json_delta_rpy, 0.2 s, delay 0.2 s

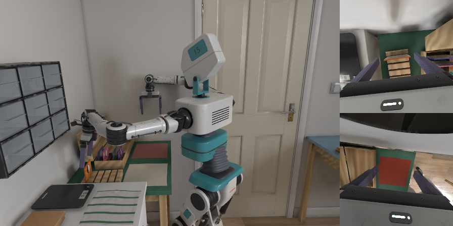R 567 -31 261, 0 0 -100, -72 -69 0, 128. L 429 564 144, 14 16 -98, 76 -65 0, 128. Base. Camera -696 998 700, 69 -67 -27, -70 -71 -3

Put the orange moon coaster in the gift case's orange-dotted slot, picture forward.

{"left": {"position": {"x": 2.5, "y": -1.6, "z": -15.1}}}
